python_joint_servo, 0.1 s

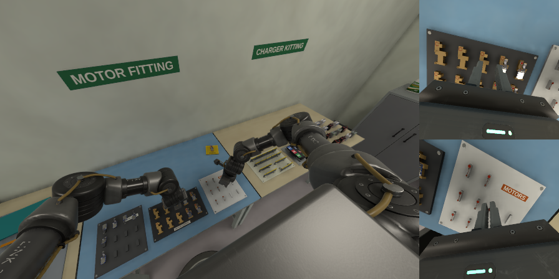R joints 66 45 -114 101 -37 -26 96, 450 -279 42, 19 15 -97, 63 -78 0, 6. L joints 68 -5 -116 81 -62 -34 -4, 457 -10 47, 28 0 -96, 0 -100 0, 28. Torso joints 905. Base. Camera 123 -37 797, 63 -31 -71, -44 -90 0
right.servo_j([1.160, 0.777, -1.994, 1.755, -0.637, -0.446, 1.683])
right.gripper.move(0.006)
left.servo_j([1.185, -0.083, -2.024, 1.410, -1.076, -0.599, -0.077])
left.gripper.move(0.028)
torso.move(0.905)
base.move(0.000, 0.000, 0.000)

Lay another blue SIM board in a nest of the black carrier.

right.servo_j([1.189, 0.670, -1.999, 1.761, -0.705, -0.486, 1.827])
left.servo_j([1.216, 0.039, -2.023, 1.489, -1.050, -0.553, -0.133])
torso.move(0.904)
